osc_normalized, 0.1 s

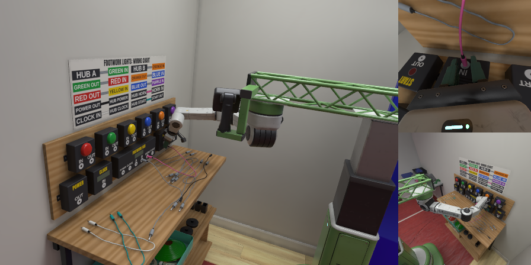R 930 -293 112, 43 -31 -85, -1 94 -34, 30. Base. Camera 210 1095 753, 32 -89 -33, -92 -37 9

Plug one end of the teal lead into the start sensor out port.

[-0.077, 0.012, 0.052, 0.000, 0.000, 0.000, 0.37, 0.000, 0.000, 0.000]
